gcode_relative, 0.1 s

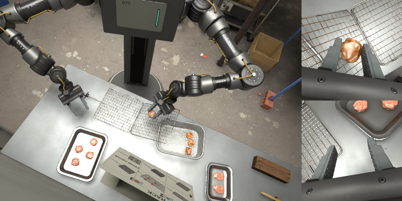R 487 -244 98, 52 50 -69, 69 -72 0, 53. L 468 114 125, 32 -49 -81, -84 -54 -1, 34. Base. Camera 876 32 1137, -43 6 -90, -8 99 11

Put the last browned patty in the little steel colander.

T1 G91 G1 X20.6 Y11.0 Z-4.1 A0.2 B-0.1 C-4.1 S52.9
T2 G91 G1 X8.3 Y22.6 Z7.2 A1.2 B1.0 C-1.2 S32.3
